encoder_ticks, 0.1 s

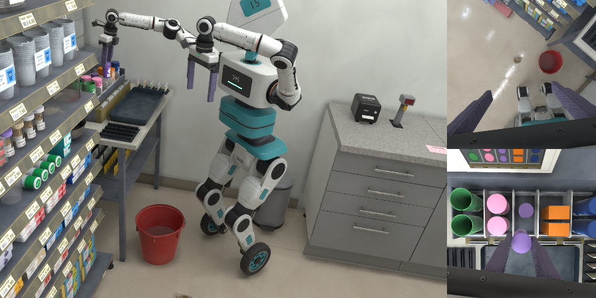R joints -45 124 30 40 -64 87 -154, 472 -677 249, 10 -13 -99, -80 -60 0, 40. L joints 143 20 -114 80 -42 98 -128, 428 106 381, 0 0 -100, 0 -100 0, 128. Torso joints 326. Base. Camera 1307 1252 952, -59 -64 -49, -78 62 12
1537,3456,2390,2505,1320,3041,295,40,3672,2280,755,2954,1567,3165,595,128,326,0,0,2048

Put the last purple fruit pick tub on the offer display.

1502,3454,2406,2448,1334,3035,176,36,3671,2279,755,2954,1567,3166,595,128,326,0,0,2048
